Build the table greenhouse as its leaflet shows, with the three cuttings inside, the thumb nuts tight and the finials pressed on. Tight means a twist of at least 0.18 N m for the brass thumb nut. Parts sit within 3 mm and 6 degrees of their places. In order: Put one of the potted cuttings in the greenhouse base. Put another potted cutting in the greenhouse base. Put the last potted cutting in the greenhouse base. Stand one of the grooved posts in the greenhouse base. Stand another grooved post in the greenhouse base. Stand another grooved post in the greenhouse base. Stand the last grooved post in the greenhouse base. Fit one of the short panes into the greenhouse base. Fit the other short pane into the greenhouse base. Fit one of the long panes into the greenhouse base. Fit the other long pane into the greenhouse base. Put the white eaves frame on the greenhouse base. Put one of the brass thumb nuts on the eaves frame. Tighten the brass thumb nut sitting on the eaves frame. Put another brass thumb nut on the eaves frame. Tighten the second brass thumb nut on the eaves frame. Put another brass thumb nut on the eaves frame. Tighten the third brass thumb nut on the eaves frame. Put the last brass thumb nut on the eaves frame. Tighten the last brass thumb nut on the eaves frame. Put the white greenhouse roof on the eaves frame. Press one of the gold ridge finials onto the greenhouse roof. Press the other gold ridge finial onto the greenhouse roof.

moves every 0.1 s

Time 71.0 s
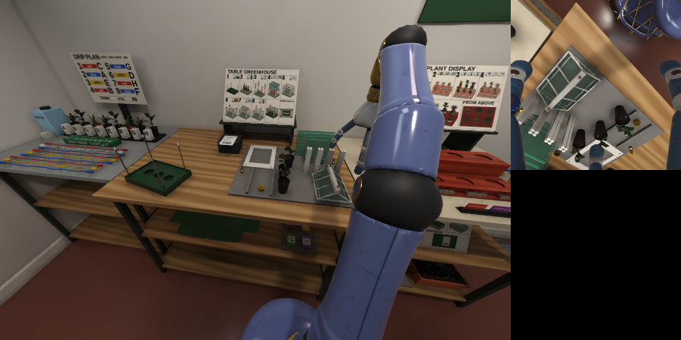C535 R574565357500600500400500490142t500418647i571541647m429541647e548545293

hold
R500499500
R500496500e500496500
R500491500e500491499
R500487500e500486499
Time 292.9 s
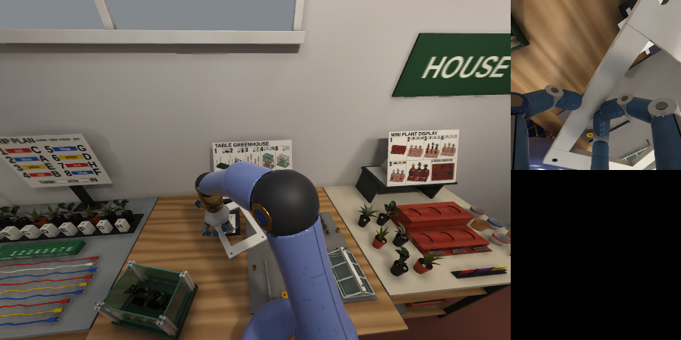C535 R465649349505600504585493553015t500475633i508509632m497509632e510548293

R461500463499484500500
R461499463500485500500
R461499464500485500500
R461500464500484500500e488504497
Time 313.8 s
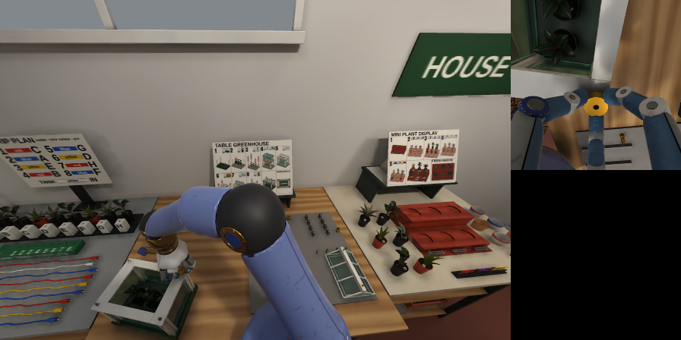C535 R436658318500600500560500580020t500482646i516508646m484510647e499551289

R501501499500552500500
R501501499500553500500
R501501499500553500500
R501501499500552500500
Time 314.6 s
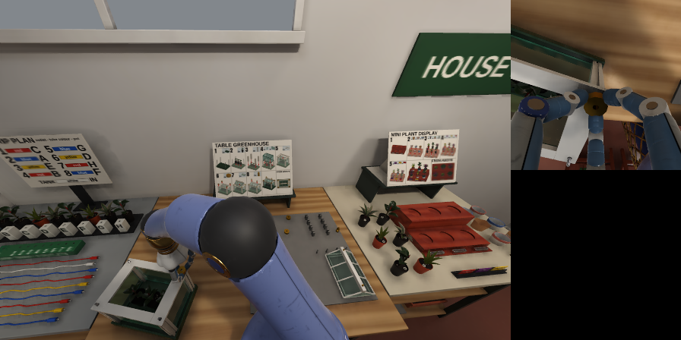C535 R437658318499600500594501467020t500482646i515509646m484509647e495551282

hold
R500499500500500500500
hold
hold
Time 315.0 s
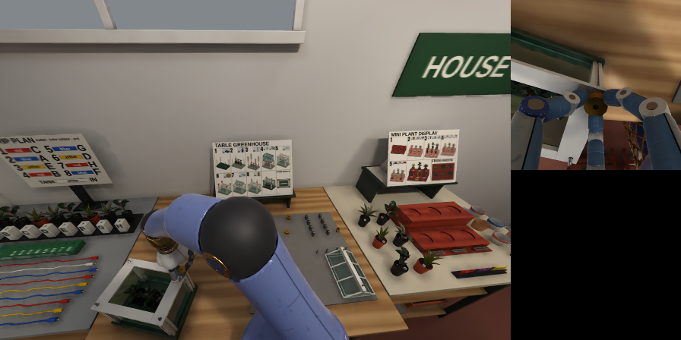C535 R437657319499600500594501466020t500482646i515509646m483509647e495551282

R500500499
Rt500507497i489497495m511493495
R500500498500498500500t500503499i495499498m505497498
R500501498500495499500t500499500i500501500m499500500
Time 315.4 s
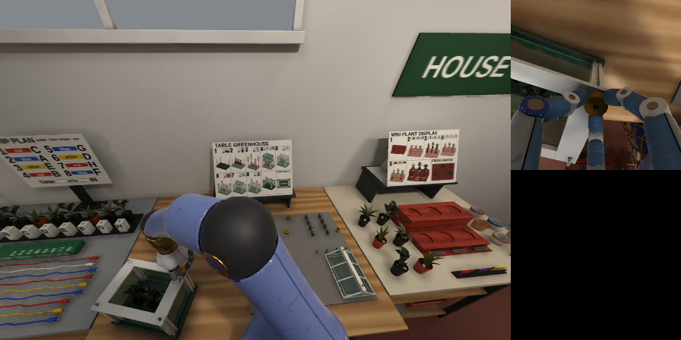C535 R436658318499600500595501468021t500481647i516509647m483510647e495551282

R501501498500494499500t500499500i501501500m499501500
R501501498500493500500t500498500i501501500m498501500
R500501499500478500500t500498500i501501500m498502500
R500500500500459500500t500497499i502502499m497502500
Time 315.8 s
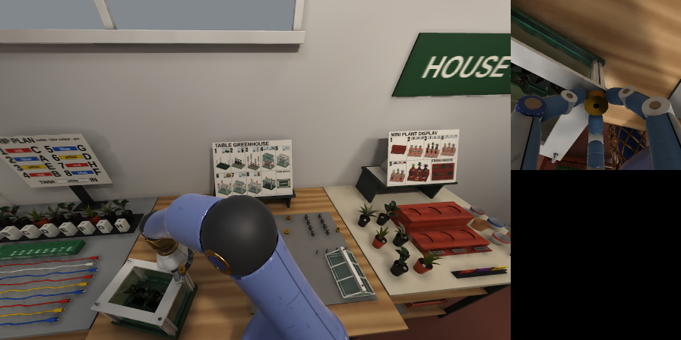C535 R437658318500600500600500493027t500478647i518511647m481511647e495551283

R500500501500448500500
R500500500500446500500t500499500
R500499500500446499500i501500500
R500499500500446499500i501500500
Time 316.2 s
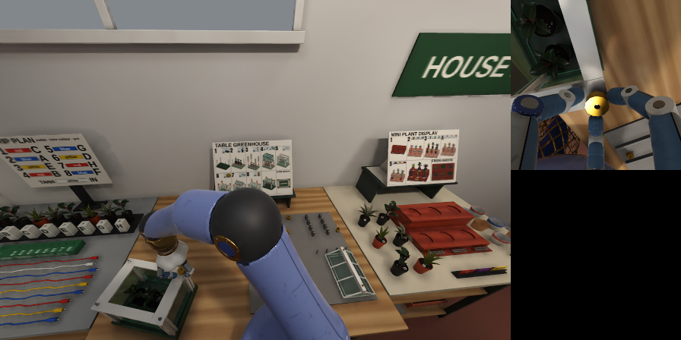C535 R437658318501600500574499568030t500477647i519512646m479512647e497551287

R500500501500445500500
R501500501500445500500t500499500
R501500500500446500500i501500501
R500500500500446500500
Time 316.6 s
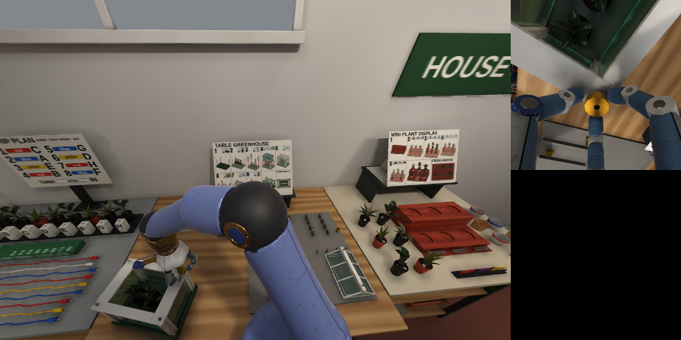C535 R437658318500600501501499600032t500476647i520512647m479512647e500551291

R500500500500446500500
R500499500500446499500
R500499500500446499500
R500500500500446499500
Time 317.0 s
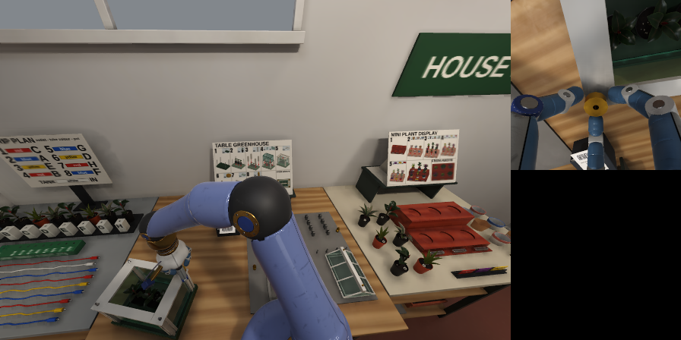C535 R437658318500600501428500569032t500476647i521512647m479512647e502552295

R500500500500446500500e507505516
R500500500500446500500
R501500501500446499500
R500500500500446499500
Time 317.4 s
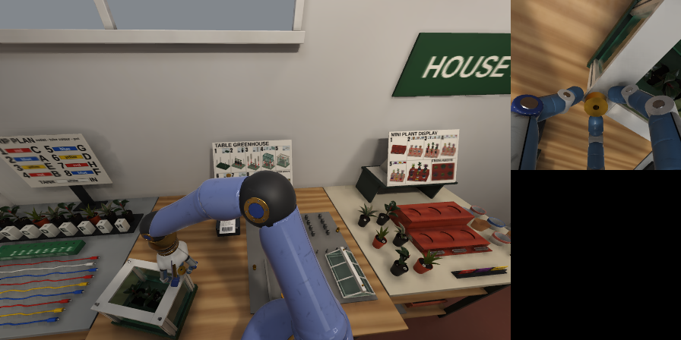C535 R437658318500600501400500494032t500476647i521512647m479512647e505554301

R500500500500446500500
R500500500500446500500
R500500500500446499500
R500500500500446499500
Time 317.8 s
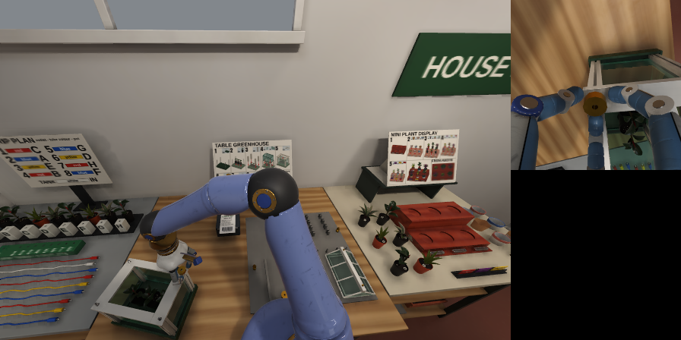C535 R437658318500600500435500424032t500476647i521512647m479512647e508556307

R500500501500446500500
R501500501500446500500
R501500500500445500500e507512519
R500500500500445500500
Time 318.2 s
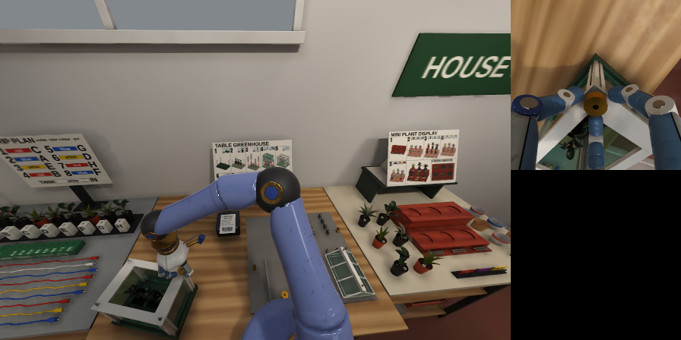C535 R437658318500600500512500401032t500476647i521512647m479512647e511561314

R500500500501446500500
R500500500501446500500
R500500500500446500500
R500500500500446499500e505518517
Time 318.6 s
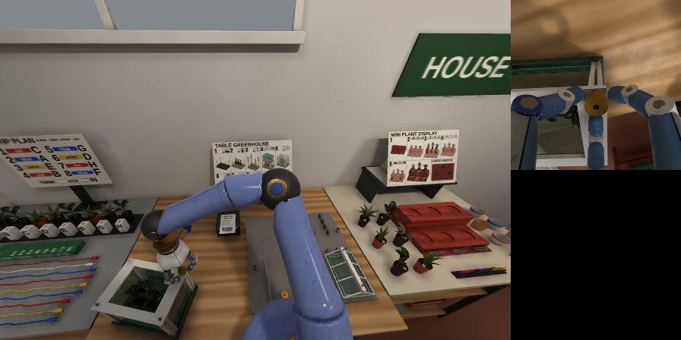C535 R437658318500600500580500441032t500476647i521512647m479512647e513567321

R500500500501446499500
R500500500500448500500
R501500500500464500500
R501500500500485500500
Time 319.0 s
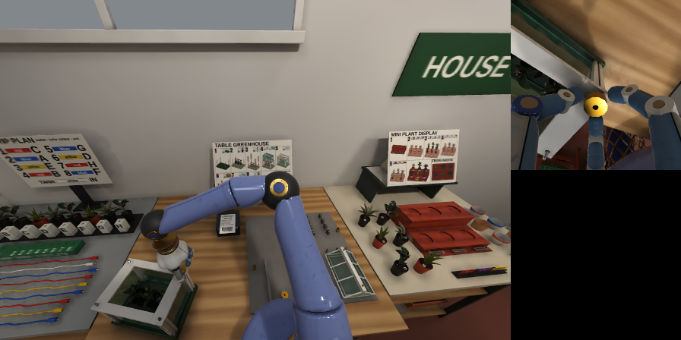C535 R437658318500600500600500499032t500476647i521512647m479512647e515573327

hold
hold
R500500500500503500500t500502500i498499500m502499500
R500500500500505500500t500505500i495497500m505497500
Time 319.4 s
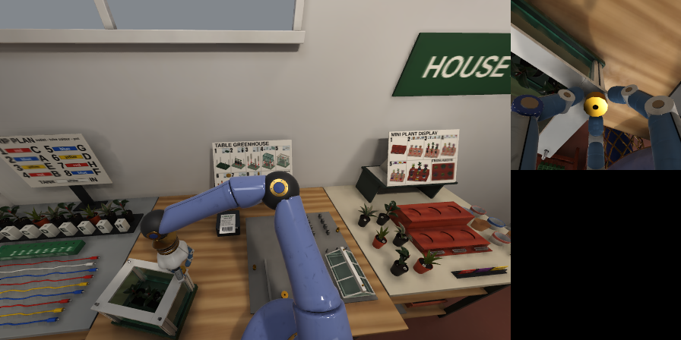C535 R437658318500600500600500497030t500477647i520512647m480512647e515573327

R500500500500506500500
R500500500500509500500t500505500i495497500m505497500
R500500500500526500500t500505500i494497499m501500499
R500500500500544500500t500502499i496498498m504497498
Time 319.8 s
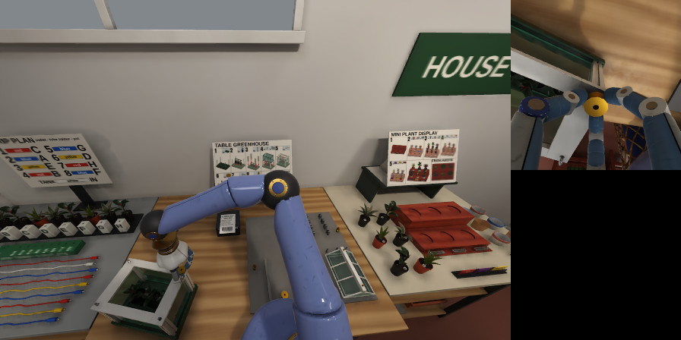C535 R437658318500600500595500468023t500481647i516509648m483511647e514571325

R500500500500553500500t500506497i491496495m509494495e497486487
R500500500500554500500t500509495i487493492m513491493
R500499500500554501500t500510495i486493492m513492493
R500499500500555501500i487493493m513493494
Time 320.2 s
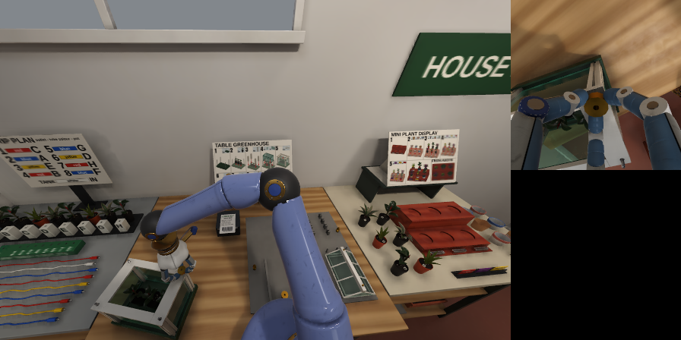C535 R437658318499600500542500409021t500482646i516509646m484509646e512565319

R500499500500555500500m512493494
R500499500500554500500
R500499500500554500500
R500499499500555501500
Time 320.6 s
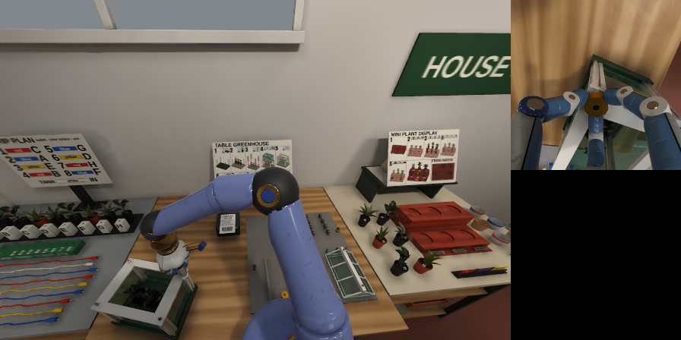C535 R437658318500600500472500404020t500482646i516509646m484509646e509559311

R500499500500555501500
R501499500499554500500
R500499500499554500500e494494488
R500499499500555500500
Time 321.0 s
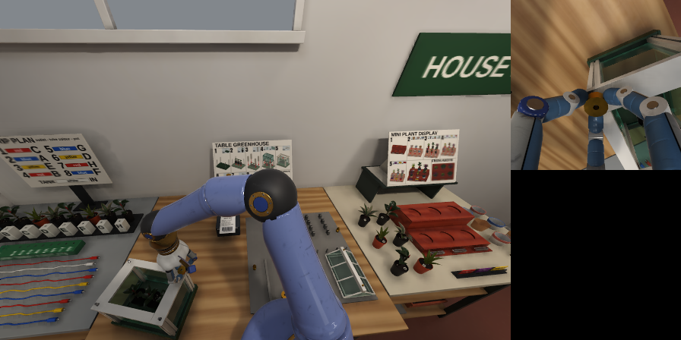C535 R437658318500600500407500464020t500482646i516508646m484509646e507556305

R500499499500555500500
R500499499500555500500
R500499499500555500500
R500499499500554501500
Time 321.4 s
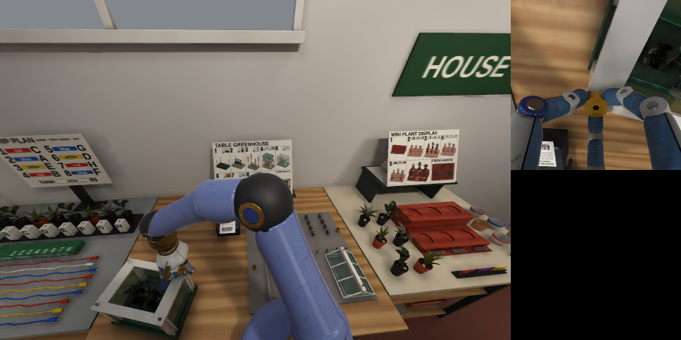C535 R437658318500600500406500535020t500482646i516509646m484509646e503553299

R500499500500554501500
R500499499500555500500
R500499499500555500500
R500499499500554500500
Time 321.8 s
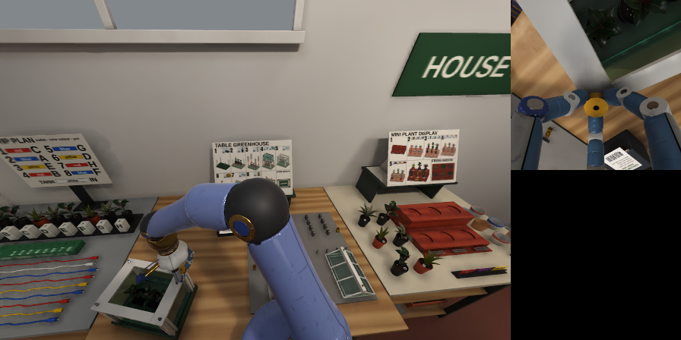C535 R437658318500600500462500592021t500482646i516509646m484509646e501552293

R500499500500554500500
R500499500500555500500
R500499500500555501500
R500499499500554501500
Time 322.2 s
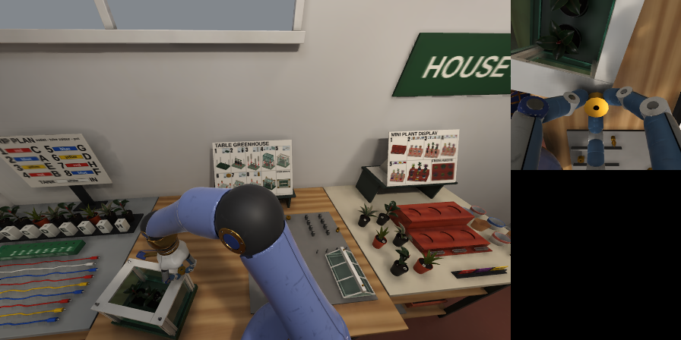C535 R437658318500600500550501586020t500482646i516509646m484509646e498551289

R500499499500554500500
R500499499500555500500e496500493
R500499500500555500500i486494493
R501499500500554500500
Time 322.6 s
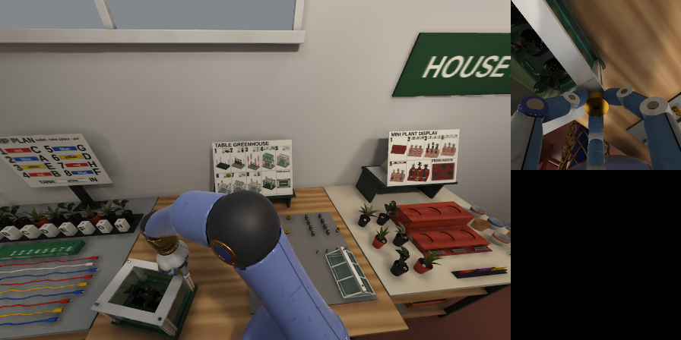C535 R436658318500600499598500522020t500482646i516509646m484509646e496551286

R500500499500554500500
R501499499500551500500
R501499499500532500500
R501499500500512500500
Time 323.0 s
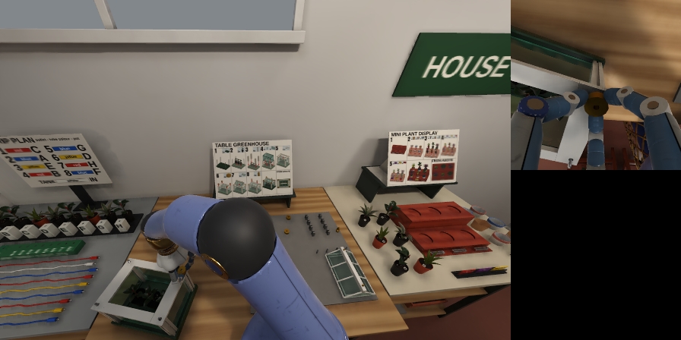C535 R437658318499600500593500464020t500482646i516509646m484509646e495551282

hold
hold
R500499499500497499500t500506498i490496496m507496497
R500499499500495499500t500502499i497499499m503499499
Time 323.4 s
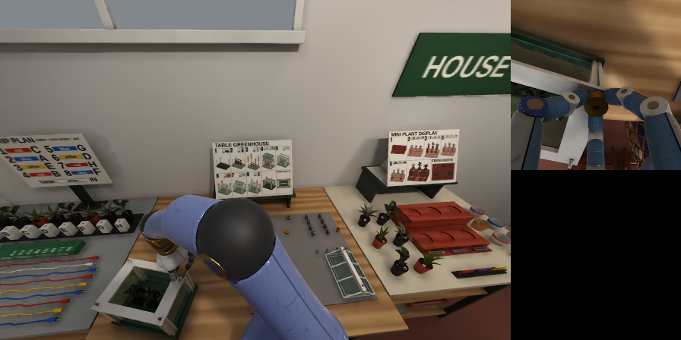C535 R437658318500600500594500466021t500481646i516509647m484509646e494551282

R500499499500494500500t500499500i501500500m500501500
R501500500500491501500t500499500i501500500m499501500
R501500500500474500500t500498500i501501500m498501500
R500500500500456500500t500498500i502501500m498501500
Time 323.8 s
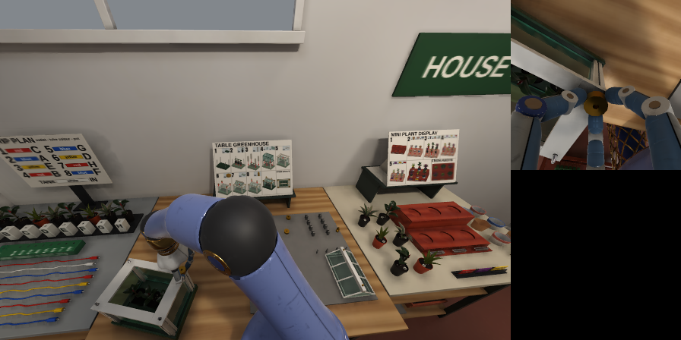C535 R437658318500600500600500494025t500479646i518511647m482510647e495551283

R500500500500447500500t500497499i502501499m498502499
R500500500501445500500t500499500i502500499m498501500
R500499500501445500500t500499500i502501499m498501500
R500499500500446500500i501501500
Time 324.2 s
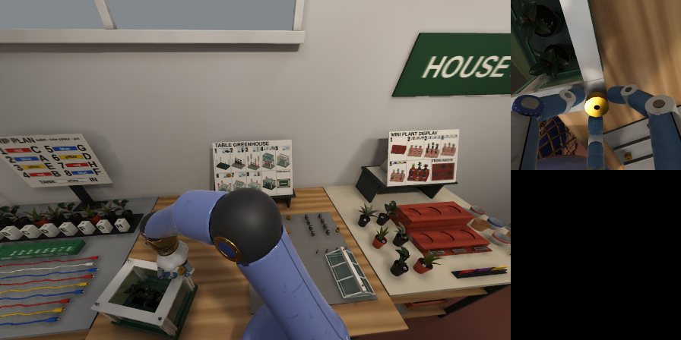C535 R437658318500600500572500569030t500477646i521511646m480511646e497551287

R501500500500446500500t500499500m499501500
R501500500500445500500
R500500500500445500500
R500500500500446499500
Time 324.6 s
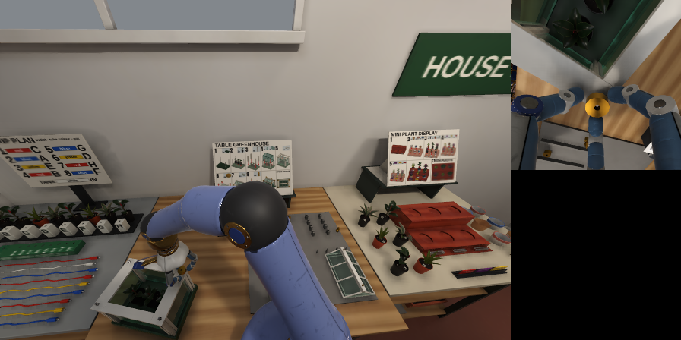C535 R437658318500600500499500600031t500477646i521512646m480512646e500551291

R500499500500446499500
R500499500500445500500e507503514
R500500500500445500500
R500500501500446500500
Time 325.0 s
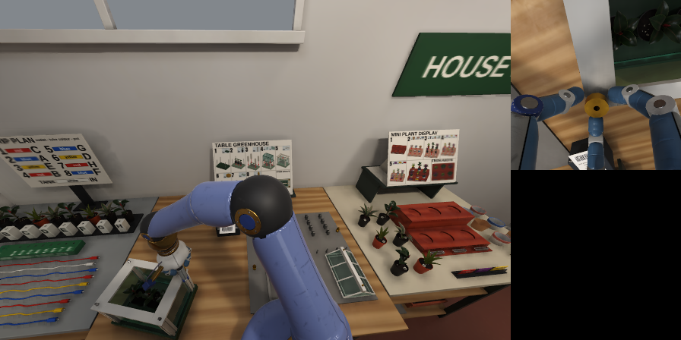C535 R437658318500600500433500574031t500477646i521512646m480512646e502552296

R500500500500446500500
R501500500500445500500
R501500500500445499500
R500500500500446499500
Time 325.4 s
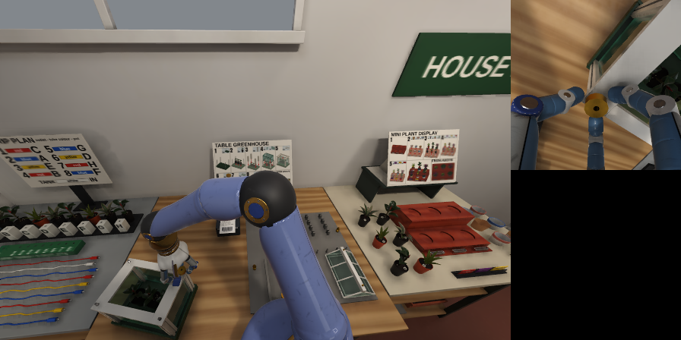C535 R437658318500600500400500492031t500477646i521512646m480512646e505554301

R499500500500446500500
R500500500500445500500e508507517
R500500500500445500500
R500500500500446500500
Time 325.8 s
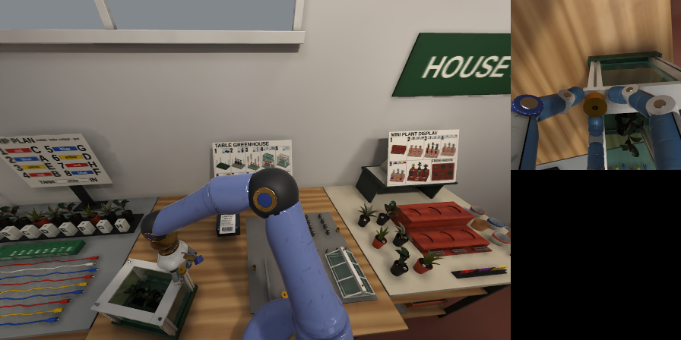C535 R437658318500600499438499421031t500477646i521512646m480512646e508557308

R500500500501446500500
R501500500501446500500
R501500499500446500500
R500500500500445500500e507514519
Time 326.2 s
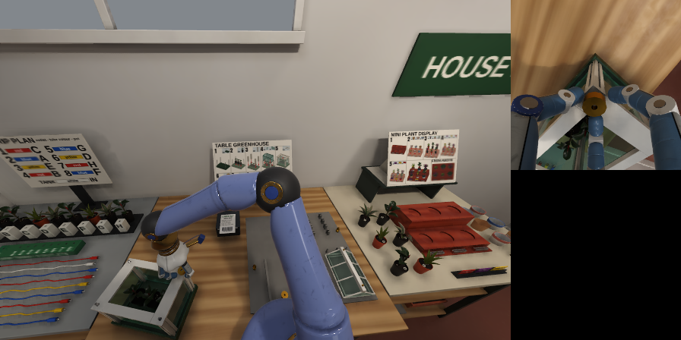C535 R437658318500600500505500400031t500477646i521512646m480512646e511561315

R500500500501445500500
R500500500501446500500
R500500500500446499500
R500500500500446499500
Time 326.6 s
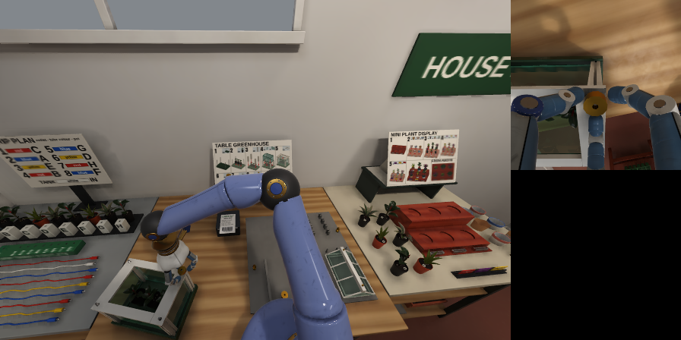C535 R437658318500600500583500444031t500477646i521512646m480512646e513567322

R500500500500445500500
R501500500500449500500e505517515
R501500500500469500500
R500500500500489500500
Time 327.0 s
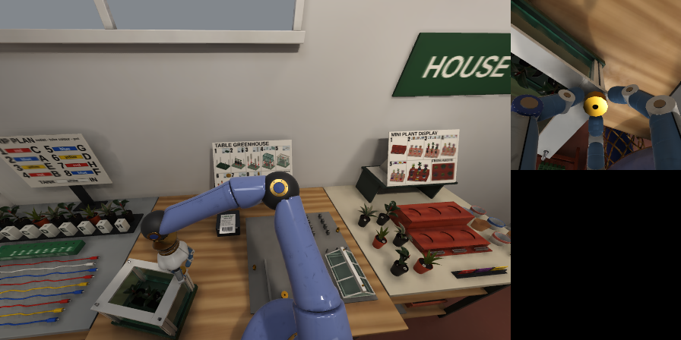C535 R437658318500600500600500499031t500477646i521512646m480512646e515573327

hold
hold
R500500500500503500500t500502500i498499500m502499500
R500500500500505500500t500504500i496498500m504498500
